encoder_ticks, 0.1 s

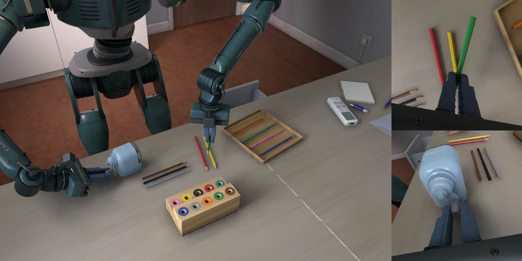R joints 42 45 -75 72 -41 62 -109, 413 -139 28, -15 90 -42, 99 16 -2, 13. L joints 91 38 -124 104 82 -58 35, 419 189 55, 0 1 -100, 53 85 1, 6. Torso joints 408. Base. Camera 1124 -171 762, -70 31 -65, 40 92 0
2531,2565,1192,2872,1582,2753,802,13,3086,2486,632,3226,2980,1390,2452,6,408,0,0,2048

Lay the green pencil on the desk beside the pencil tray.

2531,2565,1192,2871,1582,2752,802,12,3073,2510,636,3196,2981,1395,2510,0,408,0,0,2048
